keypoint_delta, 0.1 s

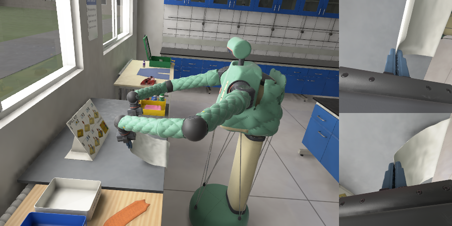R -181 847 1607, 20 94 -26, 98 -21 -2, 2. L -189 847 1300, 21 94 26, 98 -21 -2, 3. Base. Camera 978, 3 42 91, 100 -8 0

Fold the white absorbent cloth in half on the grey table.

R458499501504499500495501500 L458500501504499500495501500 B500500500
